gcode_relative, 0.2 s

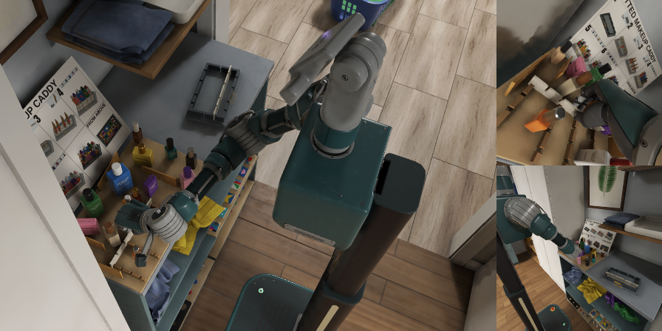R 479 93 43, 13 -18 -98, 99 -3 14, 1, tips 15 39 124, 24 55 126, 6 55 125, -10 41 64, -21 40 58. Base. Camera 42 571 1321, 15 -52 -84, -93 -36 6

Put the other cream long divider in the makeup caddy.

G91 G1 X0.2 Y-0.7 Z8.2 A0.0 B0.0 C0.0 S0.0
M100 (ring) 0.0 0.6 -1.7
M100 (little) 0.9 -0.8 -1.3
